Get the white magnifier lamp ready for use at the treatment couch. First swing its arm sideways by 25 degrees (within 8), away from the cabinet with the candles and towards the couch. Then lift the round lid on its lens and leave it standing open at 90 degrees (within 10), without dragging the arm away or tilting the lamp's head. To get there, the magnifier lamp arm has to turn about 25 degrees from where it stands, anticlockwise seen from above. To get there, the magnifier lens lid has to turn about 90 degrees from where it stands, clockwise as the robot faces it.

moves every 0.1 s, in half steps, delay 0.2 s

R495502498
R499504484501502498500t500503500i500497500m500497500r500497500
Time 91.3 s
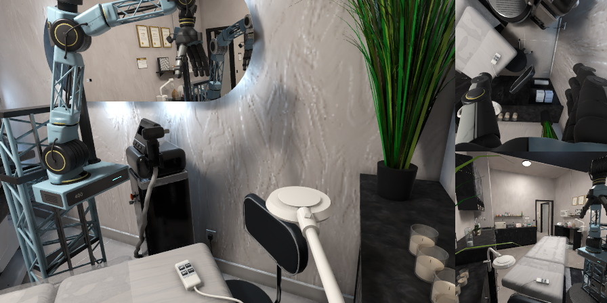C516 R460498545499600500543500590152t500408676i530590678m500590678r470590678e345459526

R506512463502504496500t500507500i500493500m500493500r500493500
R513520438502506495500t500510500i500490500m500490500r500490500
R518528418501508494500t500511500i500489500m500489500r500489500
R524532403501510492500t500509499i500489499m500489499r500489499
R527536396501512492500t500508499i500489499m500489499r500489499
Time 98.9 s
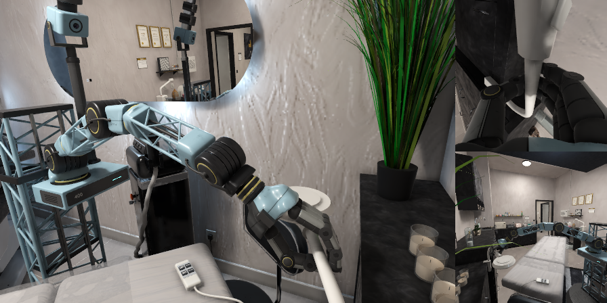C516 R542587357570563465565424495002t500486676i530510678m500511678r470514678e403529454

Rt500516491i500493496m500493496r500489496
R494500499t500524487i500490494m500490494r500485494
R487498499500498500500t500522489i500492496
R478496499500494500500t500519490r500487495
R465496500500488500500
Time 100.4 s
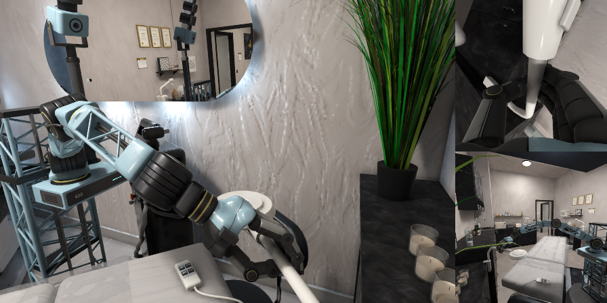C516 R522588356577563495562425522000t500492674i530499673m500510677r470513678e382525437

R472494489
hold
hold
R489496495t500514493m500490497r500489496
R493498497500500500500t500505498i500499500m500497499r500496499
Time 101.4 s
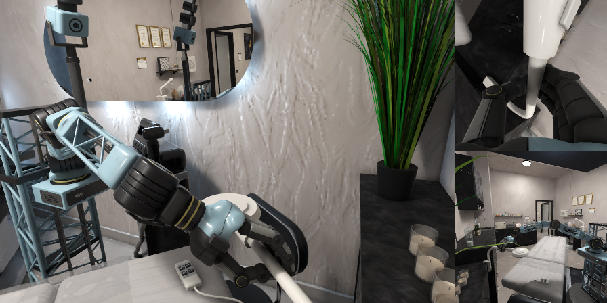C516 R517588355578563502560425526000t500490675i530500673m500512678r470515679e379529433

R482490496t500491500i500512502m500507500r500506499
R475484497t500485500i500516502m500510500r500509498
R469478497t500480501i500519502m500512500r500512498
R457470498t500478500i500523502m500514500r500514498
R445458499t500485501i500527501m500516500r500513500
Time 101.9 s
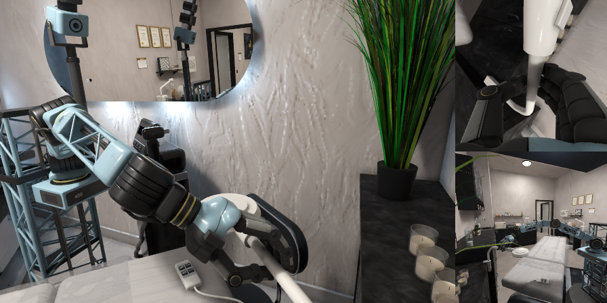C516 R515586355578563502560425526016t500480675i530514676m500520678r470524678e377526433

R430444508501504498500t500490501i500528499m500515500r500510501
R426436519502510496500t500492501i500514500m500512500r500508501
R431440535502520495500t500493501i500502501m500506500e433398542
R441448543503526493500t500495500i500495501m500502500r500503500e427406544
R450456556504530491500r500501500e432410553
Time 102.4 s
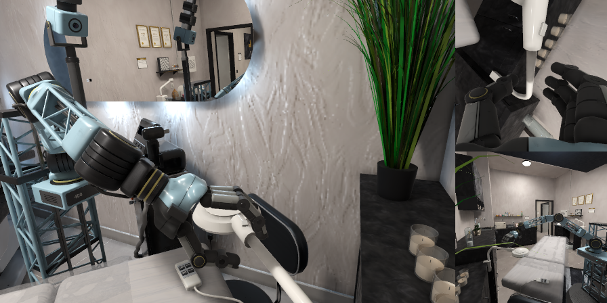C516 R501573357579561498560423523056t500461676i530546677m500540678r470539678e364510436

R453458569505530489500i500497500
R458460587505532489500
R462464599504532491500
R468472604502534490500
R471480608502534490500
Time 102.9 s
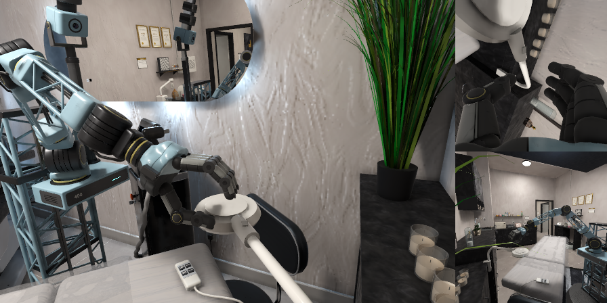C516 R490562374581554478557418505060t500457676i530541678m500541678r470541678e344487449

R475488609504532491500
R482494613505532489500
R491502612505534489500e528462583
R496510610503536488500
R503514600502536490500
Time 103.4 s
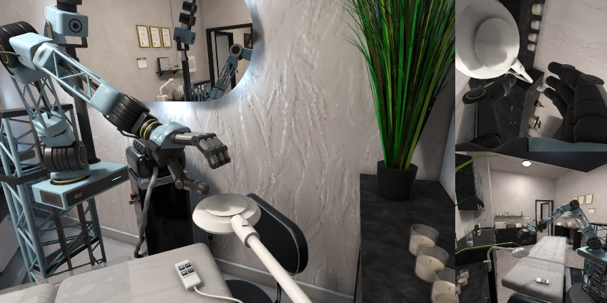C516 R486557402576548456547413487060t500457676i530541678m500541678r470541678e334472467

R507520587503536488500
R510524564504534491500
R509528539504530491500
R505524518502524495500
R504520506501518494500
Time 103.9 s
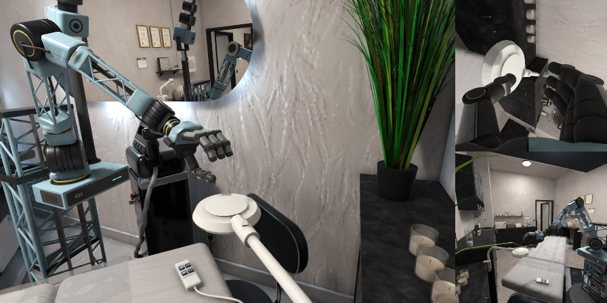C516 R488560423564543436533410472060t500457676i530541678m500541678r470541678e343467481

R502510501500512496500
hold
R497502497
hold
hold
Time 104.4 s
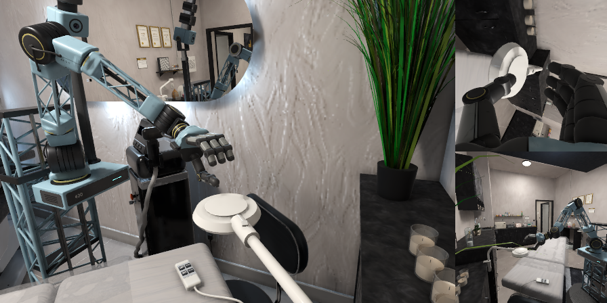C516 R489564424558541429526409469060t500457676i530541678m500541678r470541678e350470480

hold
hold
R497498497
hold
hold
hold
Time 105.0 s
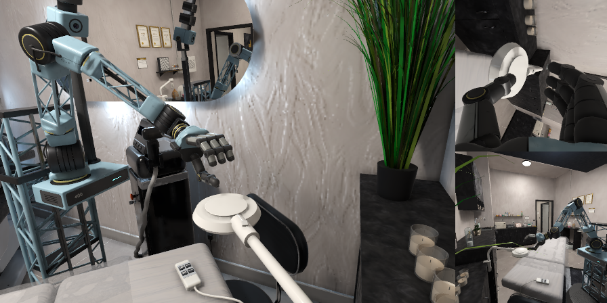C516 R489564424558541429526409469060t500457676i530541678m500541678r470541678e350470479

R498514495
R500526489e534526469
R503534484
R505528480
R504516477
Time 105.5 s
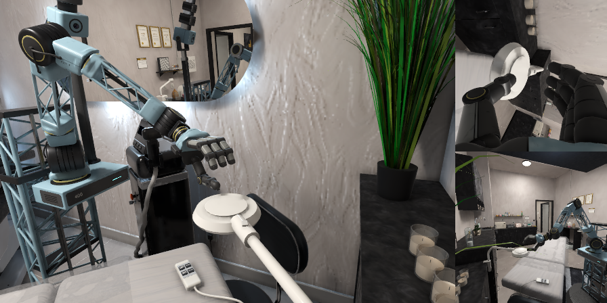C516 R490567423558541429526409469060t500457676i530541678m500541678r470541678e351471477

R505506478
R503496484
R498488490
R498478490
R499470488
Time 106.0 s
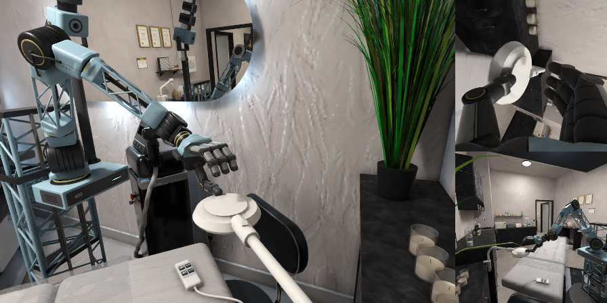C516 R491569420558541430526409468061t500456676i530541678m500541678r470541678e353474473

R500460485t500502500
R502452481t500503500
R506444472
R509442465e512504499
R513444457t500503500e513508491
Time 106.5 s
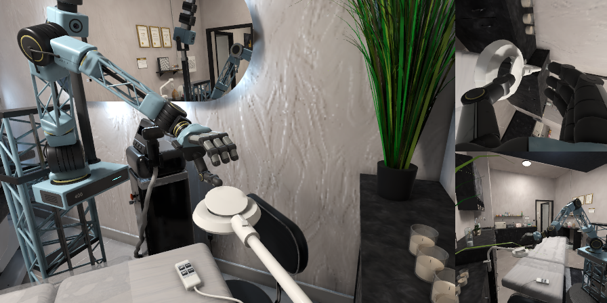C516 R492560418558542430526409468062t500456676i530541678m500541678r470541678e350471477

R515450448
R521458435t500500501
R525466426t500498501
R526480428
R521490439t500498500
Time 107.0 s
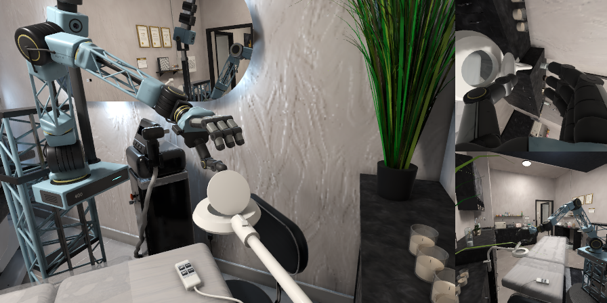C516 R496547406558541429526409468058t500460676i530541678m500541678r470541678e349471477

R515496458
R508498473
R502498486
hold
hold
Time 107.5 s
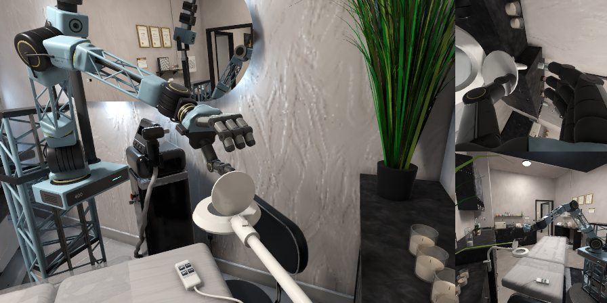C516 R501545394558541429526409468060t500458676i530541678m500541678r470541678e352475470

hold
R488496508t500496500i500503500m500503500r500503500
R480488520t500493500i500507500m500507500r500507500
R472478533t500490500i500510500m500510500r500510500
R465472543t500488500i500512500m500512500r500511500
R457468551t500490500i500510500m500509500r500509500e484476541
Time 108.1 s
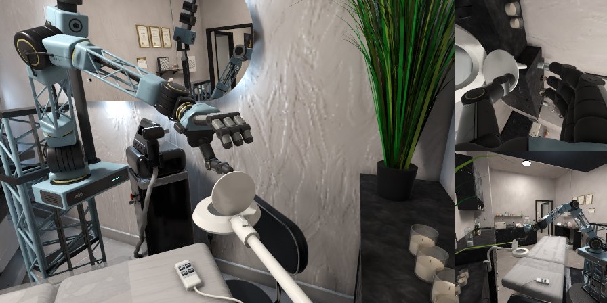C516 R499544397558541429526409469067t500454676i530544678m500544678r470545678e351474472

R453464555i500506500m500506500e478474547
R449460558502502501500e476472553
R451462559
R456466553
R462472544500500500500
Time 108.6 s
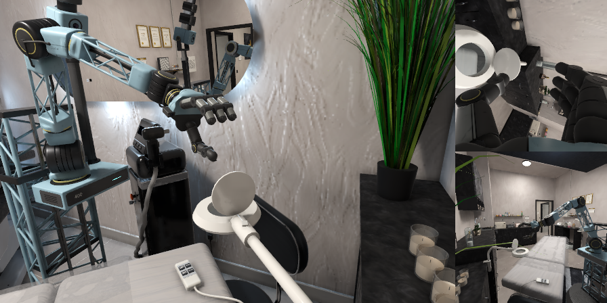C516 R489535411558541429526409468089t500443676i530555678m500555678r470555678e342465485

R473478531
R477486521
R486492511
R492498503
hold
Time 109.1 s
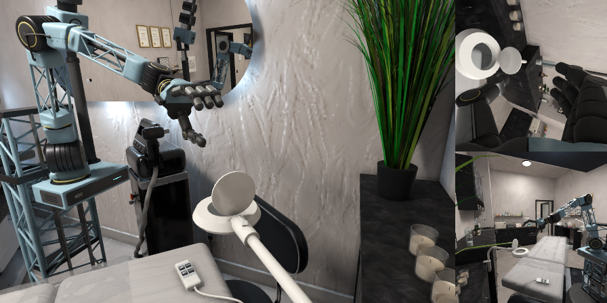C516 R482529420558541429526409468089t500443676i530555678m500555678r470555678e335460498

hold
hold
hold
hold
hold
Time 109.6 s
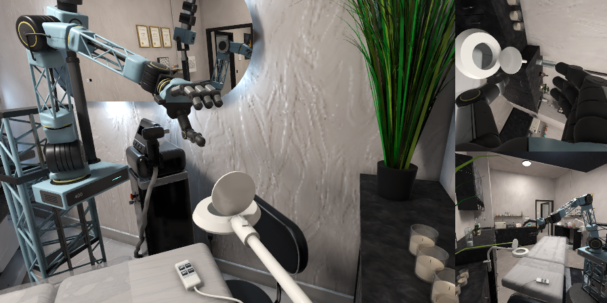C516 R482529421557541429526409468089t500443676i530555678m500555678r470555678e335459499

hold
hold
hold
hold
hold
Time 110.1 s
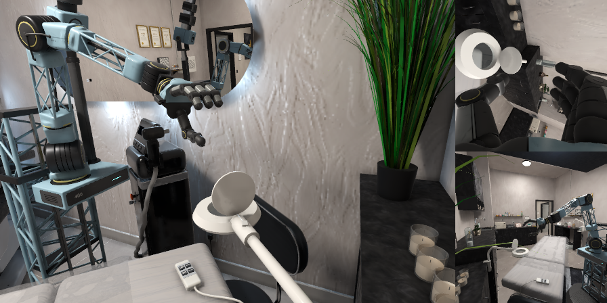C516 R482529421557541429526409468089t500443676i530555678m500555678r470555678e335459499

done
